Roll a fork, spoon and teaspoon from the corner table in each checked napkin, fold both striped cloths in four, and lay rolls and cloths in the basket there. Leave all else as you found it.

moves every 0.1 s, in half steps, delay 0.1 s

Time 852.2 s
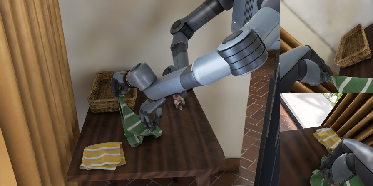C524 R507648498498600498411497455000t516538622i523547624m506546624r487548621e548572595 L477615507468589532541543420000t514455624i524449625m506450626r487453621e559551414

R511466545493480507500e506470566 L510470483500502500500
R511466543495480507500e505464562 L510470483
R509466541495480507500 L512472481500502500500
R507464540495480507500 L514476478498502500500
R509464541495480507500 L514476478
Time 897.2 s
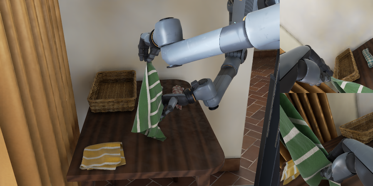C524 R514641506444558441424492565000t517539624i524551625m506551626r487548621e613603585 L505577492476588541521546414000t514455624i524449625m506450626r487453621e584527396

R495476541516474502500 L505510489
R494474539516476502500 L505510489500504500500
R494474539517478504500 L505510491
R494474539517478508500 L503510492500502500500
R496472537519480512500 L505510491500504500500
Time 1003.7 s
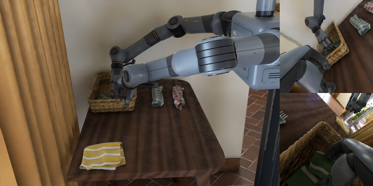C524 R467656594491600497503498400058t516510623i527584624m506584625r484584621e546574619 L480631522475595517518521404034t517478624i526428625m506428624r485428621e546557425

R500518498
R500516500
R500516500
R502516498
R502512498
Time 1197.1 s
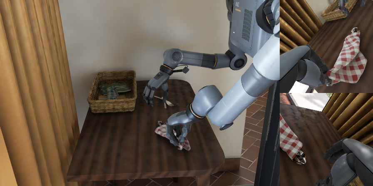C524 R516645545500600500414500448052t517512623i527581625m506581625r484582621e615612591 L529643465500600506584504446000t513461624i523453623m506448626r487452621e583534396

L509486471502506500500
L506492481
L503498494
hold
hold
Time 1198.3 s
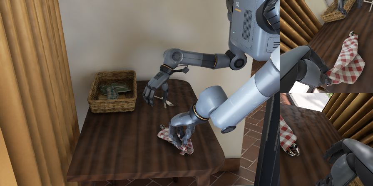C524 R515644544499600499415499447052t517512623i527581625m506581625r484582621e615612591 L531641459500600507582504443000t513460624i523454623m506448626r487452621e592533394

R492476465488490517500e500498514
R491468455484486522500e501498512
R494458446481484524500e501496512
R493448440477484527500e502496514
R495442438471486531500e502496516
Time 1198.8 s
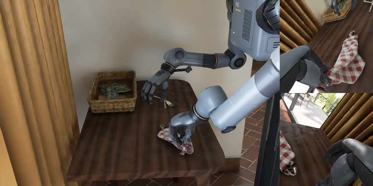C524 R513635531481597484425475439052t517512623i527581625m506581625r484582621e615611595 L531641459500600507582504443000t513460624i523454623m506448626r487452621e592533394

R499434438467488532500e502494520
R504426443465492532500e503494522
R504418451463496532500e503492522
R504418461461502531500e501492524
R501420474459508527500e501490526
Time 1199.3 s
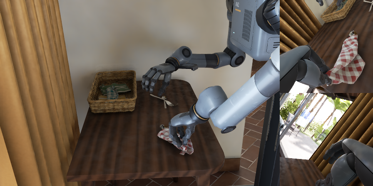C524 R512617516458580457441440446052t517512623i527581625m506581625r484582621e615610599 L531641459500600507582504443000t513460624i523454623m506448626r487452621e592533394

R499428492460514523500e501490526
R495438509462522516500
R488448521463530508500e491488529
R480462533468534500500e488490521
R472484539473536491500e478490523
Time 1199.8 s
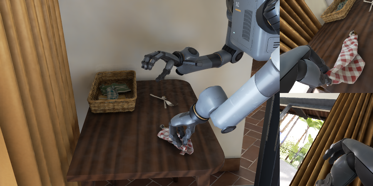C524 R509596516435550443447416486052t517512623i527581625m506581625r484582621e614606607 L531641459500600507582504443000t513460624i523454623m506448626r487452621e592533394

R470506540482538482500e468492522
R470532538491536473500e466494518
R478560535502532464500e466492516
R490582531511526456500e465492514
R503596526519520452500e463492514
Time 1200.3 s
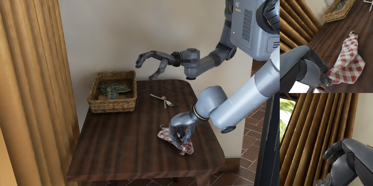C524 R502602526431559458431428513052t517512623i527581625m506581625r484582621e607604611 L531641459500600507582504443000t513460624i523454623m506448626r487452621e592532394

R516600518525514451500e461492511
R523592507527504453500e459490507
R528578495527494455500e454490503
R530562484525486459500e450490500
R529546476524482465500e449492498
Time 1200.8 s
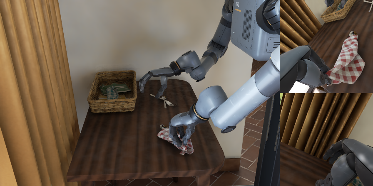C524 R509630529466592481406466505052t517512623i527581625m506581625r484582621e594601614 L531641459500600507582504443000t513460624i523454623m506448626r487452621e592533394

R527536475521478471500e451492494
R527528475517478474500e455490495
R526522479516478478500e461490494
R522516483514480482500e467490496
R519512488512484484500e473492495
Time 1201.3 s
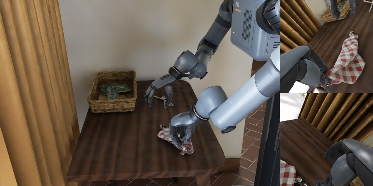C524 R516639524490599493402489483052t517512623i527581625m506581625r484582621e584599613 L531641459500600507582504443000t513460624i523454623m506448626r487452621e592533394

R515508492509488489500e481494496
R511506495505492493500e488496499
R506502497502496496500
hold
hold
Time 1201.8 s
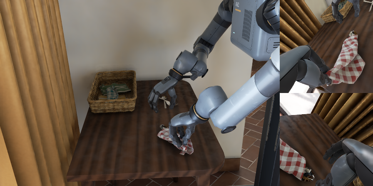C524 R521641522500600500404500472052t517512623i527581625m506581625r484582621e580598612 L531641459500600507582504443000t513460624i523454623m506448626r487452621e592533394

hold
Rt510505501i501508500m500503500
Rt536523497i502523497m500516502r499508500
Rt552546483i504543487m500541498r498527498
Rt542563465i505548476m500557484r496545489
Rt507567456i504532480m500546480r495548479
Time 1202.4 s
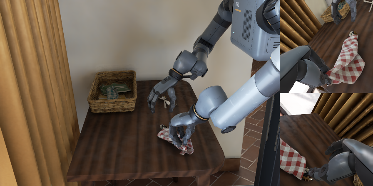C524 R520641522500600500404500473053t565544615i530615617m506612626r483601621e580598612 L531641459500600507582504443000t513460624i523454623m506448626r487452621e592533394

Rt486548467i502515488m500525484r497532480
Rt489519486i501507493r499510492
Rt494504499i500496504m500501500
Rt497489509i496470522m500472516r502482513
Rt489476512i493435528m500421510r506439515
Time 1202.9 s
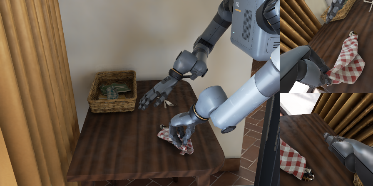C524 R520641522500600500404500473028t564599577i533639601m506648607r479638603e580598612 L531641459500600507582504443000t513460624i523454623m506448626r487452621e592533394

Rt477463509i492421516m500404472r508410485
Rt466456497m500434451r506427452
Rt474469494r502467452
Rt485484494i499491498r500494476
Rt491494496i500498499m500499496r500500493
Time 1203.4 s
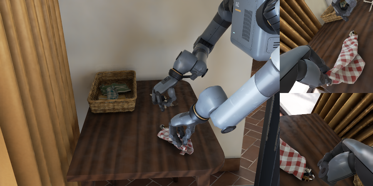C524 R520641522500600500404500473000t534551587i524551625m506544579r487541574e580598612 L531641459500600507582504443000t513460624i523454623m506448626r487452621e592533394

R500502500t497498497i500498499
R500524498t498498499r500500499
R502548496t499499498i500498500
R502558496i500499500
R502556496i500497499
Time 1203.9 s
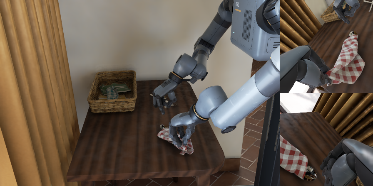C524 R520647522500600500404500473000t524544581i524550624m506543575r487540567e581599611 L531641459500600507582504443000t513460624i523453623m506448626r487452621e592533394

R500544498
R500536498
R502528500i500499500
R502524500i500500501
R500518500e498498498
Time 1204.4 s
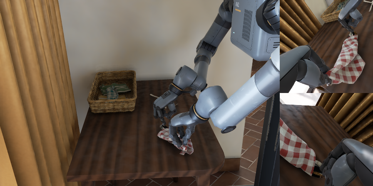C524 R521658521500600500404500473000t524544580i523547624m506543575r487540567e583601609 L531641459500600507582504443000t513460624i523454623m506448626r487452621e592533394

R500514500
R498512500
R500508500
R500504500
hold
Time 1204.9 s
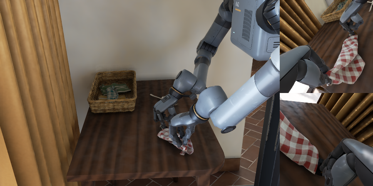C524 R521662521500600500404500473000t524544580i524548624m506543575r487540567e583601609 L531641459500600507582504443000t513460624i523454623m506448626r487452621e592533394

hold
hold
R501500510i500499500
R502500520
R501500524
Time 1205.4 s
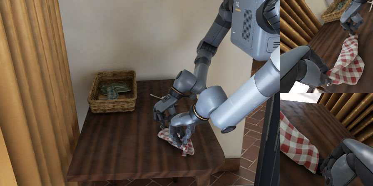C524 R521662522500600500404500473000t524544581i523547624m506543575r487540567e584601610 L531641459500600507582504443000t513460624i523454623m506448626r487452621e592533394

R501500524
R501500522
R501500522
R501500522
R501500522
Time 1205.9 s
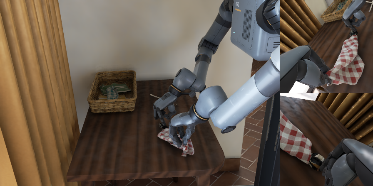C524 R521662529500600500404500473000t524544580i523547624m506543575r487540567e586599615 L531641459500600507582504443000t513460624i523454623m506448626r487452621e592533394

R500500514
hold
hold
hold
R503502510
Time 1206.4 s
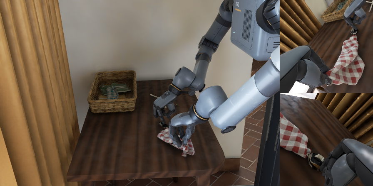C524 R521662531500600500404500473000t524544580i523547624m506543575r487540567e587598616 L531641459500600507582504443000t513460624i523454623m506448626r487452621e592533394

R506502521
R509502529e509486523
R510500531
R512500533
R516502536500502500500
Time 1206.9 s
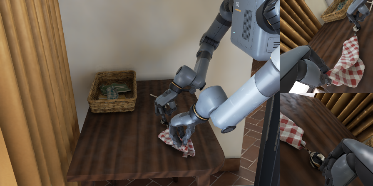C524 R523663537500600500404500473000t524544580i523547624m506543575r487540567e589595621 L531641459500600507582504443000t513460624i523454623m506448626r487452621e592533394

R521502540
R523500542
R525500543
R527502541500502500500
R526502537e523474526
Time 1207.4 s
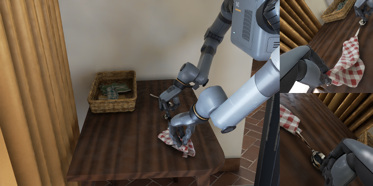C524 R530663550500600500403500474000t524544580i523547624m506543575r487540567e598588630 L531641459500600507582504443000t513460624i523454623m506448626r487452621e592533394

R526500535500502500500
R528500535502502500500
R532502533500502500500
R534502530500502500500
R536502530500504500500
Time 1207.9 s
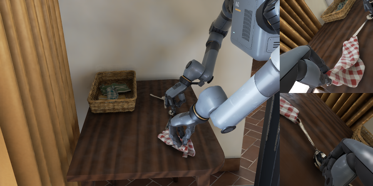C524 R537663558500600500403500476000t524544580i523547624m506543575r487540567e604583635 L531641459500600507582504443000t513460624i523454623m506448626r487452621e592533394

R535500528
R533500526
R522502516
Ri500499499
hold
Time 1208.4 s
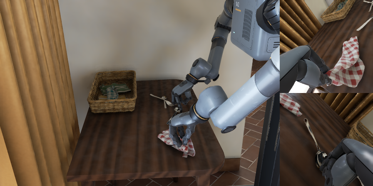C524 R545663564499600500403499477000t524544580i523547624m506543575r487540567e612577639 L531641459500600507582504443000t513460624i523454623m506448626r487452621e592533394

hold
R500500500i500504501
R505500507 L498490502502502502500
R512500519500494500500i500499500 L495474507505506506500
R517500526500490500500 L493462511505510507500
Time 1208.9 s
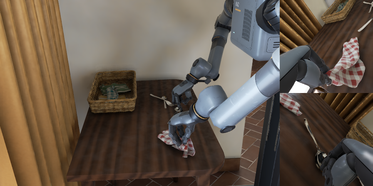C524 R545663565500600500403500476000t524544580i524549624m506543575r487540567e612576639 L531639460499600508581506442000t513460624i523454623m506448626r487452621e593533394

R519502528500490500500i500495498e500462518 L493458513507510507500
R517502528500488500500i500498499e502462518 L491458513507510507500
R516500530500488500500i500498499 L491460511507510507500
R516500530500490498500 L489460513507510507500
R514500531500490500500i500498499 L490460515507510507500
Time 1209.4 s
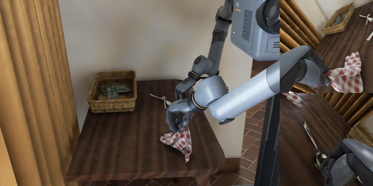C524 R550663573500600500406500466000t524544580i523544622m506543575r487540567e614566644 L529628463494599514574514435000t513460624i523454623m506448626r487452621e602534392

R512502531500490500500i500499500 L490460517507510507500
R510502531500488500500i500500501 L490460515507510507500
R510500531500490500500i500501500 L490462515507510507500
R508500531502492500500i500498499 L490464515507510507500
R506500532500492500500i500498499 L490464517507510507500e508508499
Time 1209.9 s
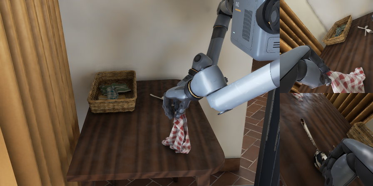C524 R553663581500600500410500457000t524544580i523543622m506543575r487540567e616558646 L526617467489597521567523429000t513461624i523454623m506448627r487452621e606533392

R504502532500492500500 L490464519505508506500e502504500
R506502534500492500500i500499499 L490464519505508506500
R504500534500492500500 L488464521505510507500
R502500534500494500500i500499499 L490466521505510507500
R502500532500494500500i500500501 L490464521507510505500
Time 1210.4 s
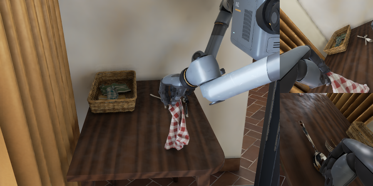C524 R554663591500600500413500450000t524544580i523541620m506543575r487540567e620553647 L523606473485595527557531424000t513461624i523454623m506448627r487452621e606534392

R504500532500492500500i500503502 L488464521507510505500
R502500534500492500500i500502501 L488464519505510507500
R502502532500494500500 L490464519505510507500
R502502532i500499499 L492464519505510506500
R502500534500498500500 L492462517505510506500
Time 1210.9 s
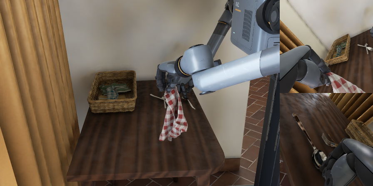C524 R555663599500600500417500445000t524543581i523546623m506543575r487540567e627553645 L520597478482593532549537421000t513461624i523454623m506448627r487452621e605535392

R500500534500498500500 L490462515505510506500
R500502532500498500500i500500499 L492462515503508506500i499516492
R498502532500498500500 L492462517503508506500
R498500532500496500500 L492462517505508506500
R496500533i500501500 L492462515505508506500
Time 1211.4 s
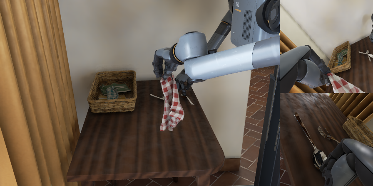C524 R555663609500600500418500443000t524543581i523546623m506543575r487540567e632554644 L518586484480590538539543418000t513461624i523454623m506448627r487452621e602535392

R498500532502498500500 L493462513503510506500
R498500532i500501500e507508495 L493460513503510506500
R497500527500498500500i500502500e507508495 L493470511503506506500
Re502506498 L497486506
hold
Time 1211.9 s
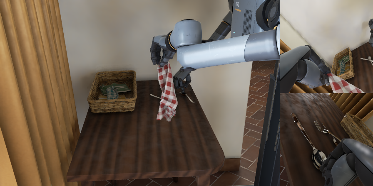C524 R554663616500600500419500441000t524543581i523546623m506543575r487540567e634555643 L516577487478589541531546417000t513461624i523454623m506448627r487452621e600536393

Ri500502501
R500500500
hold
L500500500
hold
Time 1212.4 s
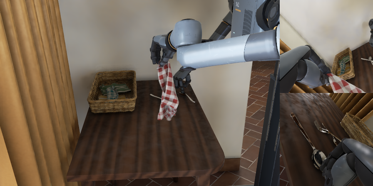C524 R554663616500600500419500441000t524544581i524548624m506543575r487540567e634555643 L516577487478589541532546417000t513461624i523454623m506448627r487452621e600536393

hold
Ri500499500
hold
hold
hold
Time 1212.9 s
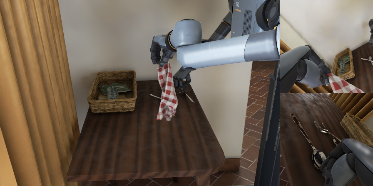C524 R554663616500600500419500441000t524544580i523547624m506543575r487540567e634555643 L516577486478589541532546417000t513461624i523454623m506448627r487452621e600536393

hold
hold
hold
R500500500
R500496500i500499500
R500494500
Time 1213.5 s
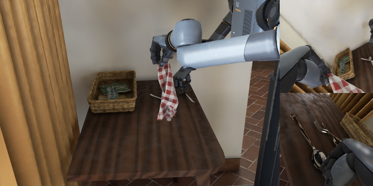C524 R554662616500600500419500441000t524544580i523547624m506543575r487540567e634555643 L516577486478589541532546417000t513461624i523454623m506448626r487452621e600536393

R500492500
R500488500
R500476502
R500462500
R500458496498498500500
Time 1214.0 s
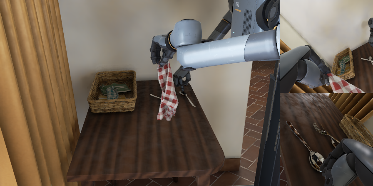C524 R554659616500600500419500441000t524544581i523547624m506543575r487540567e634552643 L516577487478589541532546417000t513461624i523454623m506448626r487452621e600536393

R497458490496494500500
R493460473494488501500
R486462451492486501500
R480466430490484499500
R476468412490484499500
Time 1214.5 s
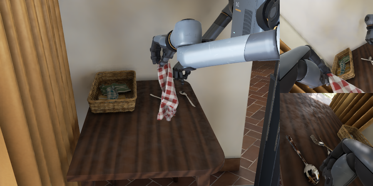C524 R553648610499600496424497436000t524544581i523547624m506543575r487540567e633543645 L516577487478589541532546417000t513461624i523454623m506448627r487452621e600536393

R473474406490484501500
R473480406488484503500
R476488412487484506500
R479496420485484510500e484558498
R479498424483484512500e497576490
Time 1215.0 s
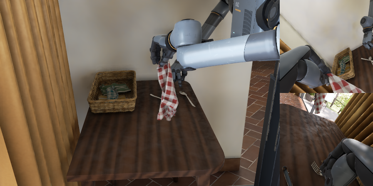C524 R545641583498599484436487424000t524544581i523547624m506543575r487540567e619549647 L516577486478589541532546417000t513461624i523454623m506448626r487452621e600536393

R477500424482484514500e498580486
R477500424482484516500
R477500422482484516500
R475500424482484514500
R475502424482484514500
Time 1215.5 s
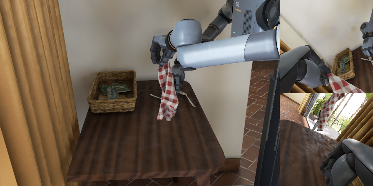C524 R539641563489594469450468420000t524544581i523547624m506543575r487540567e617566644 L516577487478589541532546417000t513461624i523454623m506448627r487452621e600536393

R473502423482484516500
R473500423482484516500
R473500423482484514500
R474502429482486514500
R485500455489492509500
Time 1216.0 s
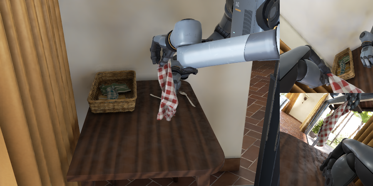C524 R531641541483585450468448421000t524544581i523547624m506543575r487540567e611586633 L516577487478589541532546417000t513461624i523454623m506448626r487452621e600536393

hold
hold
hold
hold
hold
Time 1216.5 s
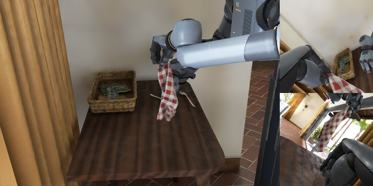C524 R529641535481582446473443423000t524544581i523547624m506543575r487540567e609591629 L516577487478589541532546417000t513461624i523454623m506448627r487452621e600536393

Rt500501502i500503501m500500501
R500500500t499499516i501516504m500501511r500499505
Rt496482536i503537504m500511531r500501524
Rt494453539i504546500m500540545r499527549
Rt495449524i504541496m500559535r496555547
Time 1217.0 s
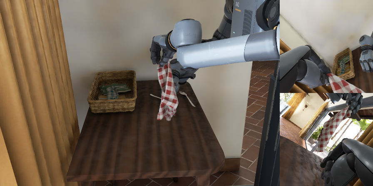C524 R529641535481582446473443423008t521536608i526571629m506548599r487539585e609591629 L516577487478589541532546417000t513461624i523454623m506448626r487452621e600536393

Rt497463505m500550515r495562525
Rt499483497i501515496m500525501
R500500500m500509499r498518498
hold
hold
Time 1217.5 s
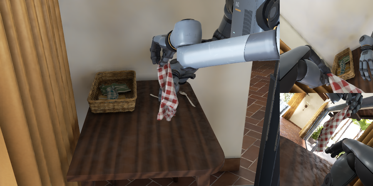C524 R529641535481582446473443423096t517489622i529605624m506605624r482605622e609591629 L516577486478589541532546417000t513461624i523454623m506448626r487452621e600536393

Rt500499500
hold
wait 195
Le498480502
Le496464504
Le495466507
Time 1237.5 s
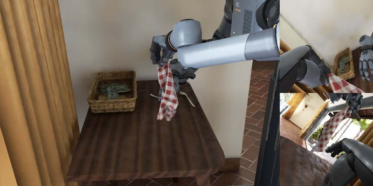C524 R529641535481582446473443423096t517487622i529606623m506607624r482607621e609591629 L516577486478589541532546417000t513461624i523454623m506448626r487452621e600534393

Le498472504
L500498500e500476502
Le496480504
Le496480504
hold
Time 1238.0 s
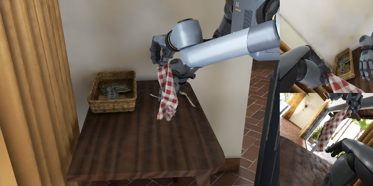C524 R529641535481582446473443423096t517487622i529606623m506607624r482607621e609591629 L516577487479589541532546417000t513461624i523454623m506448626r487452621e599526394

Le496486504
hold
Le498484504
hold
Le496488504
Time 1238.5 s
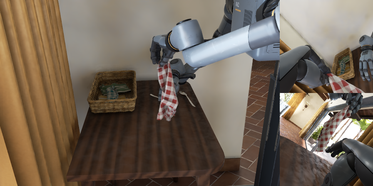C524 R529641535481582446473443423096t517487622i529606623m506607624r482607621e609591629 L516577486478589541531546417000t513461624i523454623m506448626r487452621e598522395

hold
L500498500e500488502
Rt500509502i500497501m500497500r500497500 L498502498502498500500e500490502
R500500500500502500500t500515502i499492501m500491500r501492500 L488506501503488494500e496494500
R500500498500506500500t500517501i499489501m500488500r501489500 L480514500504476485500
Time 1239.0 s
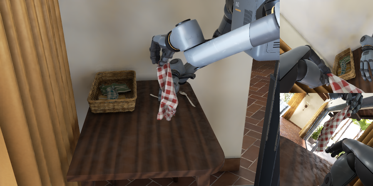C524 R529641535481582446473443423091t517495623i529602625m506603624r482603621e609591629 L515578486479589541536546419000t513461624i523454623m506448626r487452621e598519395

R500500498500506500500t500512500i499488500m500488500r501489500 L474516501504470483500
R502500498500506500500t500511500i499488500m500488500r501489500 L474518503504468485500
R502500496500506500500t500513500i499488500m500488500r501489500 L476516503504468485500
R502500496500506500500t500513500i499488500m500488500r501489500 L478516503506468483500
R502500498500506500500t500505500i499488500m500488500r501489500 L478514501506468483500
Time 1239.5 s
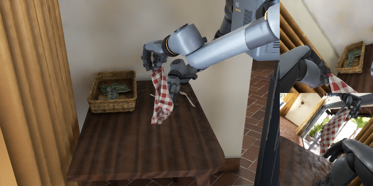C524 R529641535478582447469443424054t517514624i527584625m506585624r484586621e611591628 L509582487481590539562542434000t513461624i523454623m506448627r487452621e595521396

R500500500500506500500t500502500i500495500m500494500r501489500 L478514501504468485500
R500498498500506500500t500501500i500495500m500495500r500495500 L478510503504470485500
R500498498500506500500t500502500m500497500r500496499 L480512502504468483500
R502500498500506500500t500501500i500498500m500499500 L482510502504468485500
R502500498500506500500t500505499i500496499m500498499 L484510502504468485500
